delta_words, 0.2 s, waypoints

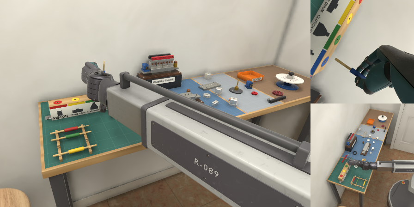R -191 319 788, 32 21 92, -94 -3 34, 8, tips 15 36 122, 23 60 122, 6 59 123, -8 28 64, -17 31 56. Base. Camera 475, 2 48 88, 100 -4 0

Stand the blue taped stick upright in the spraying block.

R right 8 down 8 away 28 tipaway 4 ccw 2 tipright 3 close 8t500507498i500497499m500495498r500500498l500500501 B500499500
